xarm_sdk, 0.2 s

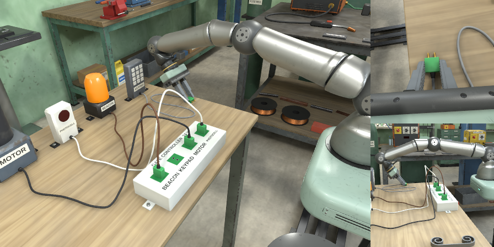R 620 -57 17, -63 6 -77, 8 100 1, 25. Base. Camera 119 736 535, 45 -69 -56, -84 -54 -2
arm.set_servo_cartesian([620.1, -57.1, 17.2, 179.2, -39.4, 176.1])
arm.set_gripper_position(191)
base.move(0.0, 0.0, 0.0)

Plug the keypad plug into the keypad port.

arm.set_servo_cartesian([619.9, -57.1, 29.4, 180.1, -38.6, 174.6])
arm.set_gripper_position(0)
base.move(0.0, 0.2, 0.0)
